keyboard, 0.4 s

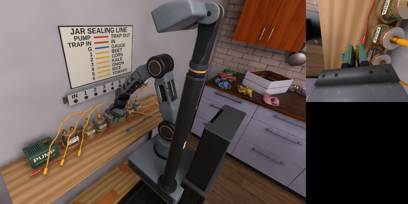R -183 640 765, -25 95 -19, -93 -17 33, 13. Base. Camera 757, 5 53 85, 99 -10 0

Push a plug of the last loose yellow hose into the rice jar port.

> a2 r11 w36 i14 q6 l5 x13
